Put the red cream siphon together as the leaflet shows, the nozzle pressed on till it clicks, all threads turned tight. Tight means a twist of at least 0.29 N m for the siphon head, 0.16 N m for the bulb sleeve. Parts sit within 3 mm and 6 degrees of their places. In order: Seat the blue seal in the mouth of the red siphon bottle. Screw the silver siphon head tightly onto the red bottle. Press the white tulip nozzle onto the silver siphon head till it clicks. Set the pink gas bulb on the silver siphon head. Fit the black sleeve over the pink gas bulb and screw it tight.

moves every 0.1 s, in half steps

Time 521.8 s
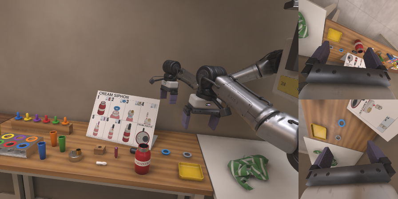C517 R531578504498600496461503592094e599562540 L549571407493600505402494482094e596550341

hold
R500498500 L500496500
R500490500e500488500 L500488500e500488500
R500476500e500476500 L500478500e500476500
R500466500e500466500 L500468500e500466500
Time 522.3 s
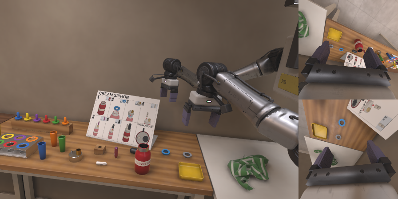C517 R531575504498600496461503592094e599560540 L549567407493600505402494482094e596548341

R500458500e500460500 L500460500e500460500
R500450500e497454500 L500448500e497454500
R500450500e497454500 L500450500e497456500
R500458500e500458500 L500456500e499460502
R500456500e500456500 L500458500e500458500
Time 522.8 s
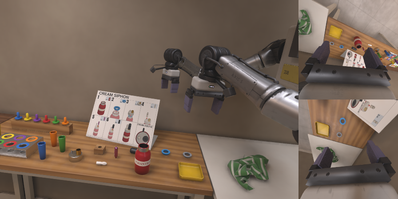C517 R531562504498600496461503592094e599548540 L549555407493600505402494482094e596536341

R500456500e500456500 L500458500e500456500
R500456500e500456500 L500456500e500456500
R500458500e500458500 L500456500e500458500
R500460500e500460500 L500460500e500460500
R500460500e500460500 L500460500e500460500
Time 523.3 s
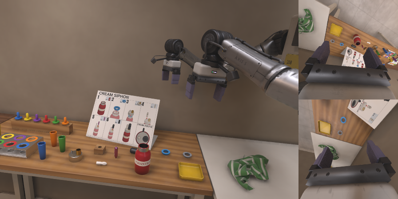C517 R531551504498600496461503592094e599537540 L549543407493600505402494482094e596525341

R500462500e500460500 L500462500e500460500
R500460500e500460500 L500460500e500460500
R500460500e500460500 L500460500e500460500
R500460500e500460500 L500460500e500460500
R500462500e500462500 L500464500e500460500
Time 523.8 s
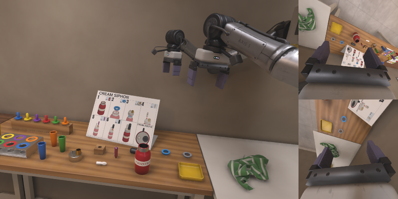C517 R531540504498600496461503592094e599526540 L549532407493600505402494482094e596514341

R500464500e500462500 L500464500e500462500
R500462500e500462500 L500460500e500462500
R500460500e500460500 L500460500e500462500
R500464500e501462498 L500464500e500462500
R500472500e503466500 L500472500e503464500
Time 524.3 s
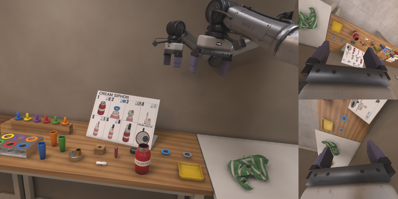C517 R531530504498600496461503592094e599515540 L549522407493600505402494482094e596503341

R500484500e503476500 L500484500e503476500
hold
L500498500
R500498500
hold
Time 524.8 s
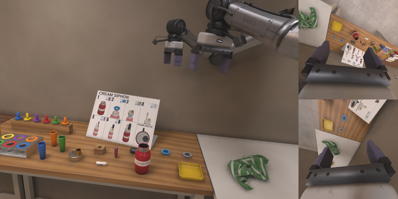C517 R531528504498600496461503592094e599512540 L549521407493600505402494482094e596500341

hold
hold
R502502497
R504508491496498499500
R508518483488496499500
R512528474483494500500
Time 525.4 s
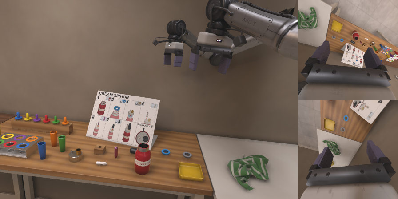C517 R532530502499600492460507591094e600514540 L548521407493600505402494482094e596500341

R518534463478492499500e518526499
R522540454472492497500e523530500
R528544446467492498500e530538497
R537546438461492498500e536546495
R543546432457494498500e542550494
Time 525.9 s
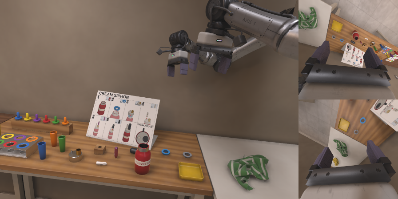C517 R539541489502594466453531583094e607524539 L549521407493600505402494482094e596500341

R548542429451496496500e548552493
R554536425446498495500e555556494
R558530423442502494500e562558491
R562522427439506492500e570558490
R563510432436512489500e577556490
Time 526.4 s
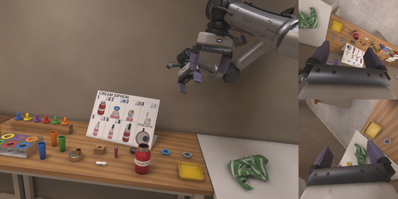C517 R553550469506565424456570557094e623539537 L549521407493600505402494482094e596500341

R560500443434518485500e584554491
R558494453433524482500e591552488
R552488467433528480500e598546486
R546486485435534476500e604542488
R539488502437540470500e610536487
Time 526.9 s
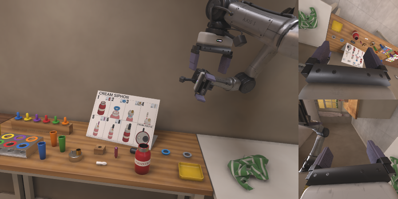C517 R568548458491510401479597511094e648552534 L548521407493600505402494482094e596500341

R534492518440544467500e614528485
R530500533443548462500e616520485
R528512546447550458500e618512486
R528526559452550454500e619504485
R532538567457550450500e618496483
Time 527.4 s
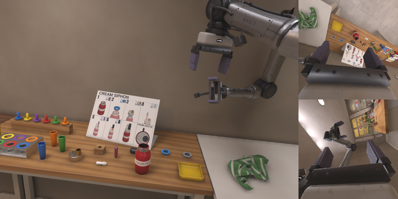C517 R576550468445474421509593463094e679556530 L549521407493600505402494482094e596500341

R539552572461550446500e616488485
R548566573463548442500e614482485
R558574573469546442500e609474484
R568580569472542441500e604468485
R579584562474538441500e598462486
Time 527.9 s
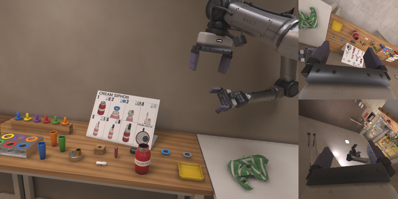C517 R590568487409496460528564429094e709550527 L549521407493600505402494482094e596500341

R588582553476534442500
R595578544478530443500
R599572534479526444500
R600562527482522447500e569454492
R599554522483520450500e561454488
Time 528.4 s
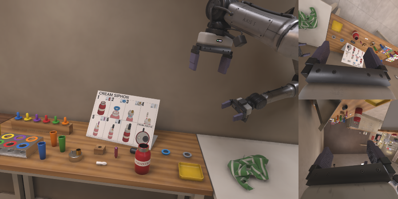C517 R616588499410540481532531411094e731538525 L549521407493600505402494482094e596500341

R598546513484516455500e554456491
R588536509484512461500e546458492
R581528506486510465500e539462494
R572522501490508470500 L500500500
R560516500491506476500
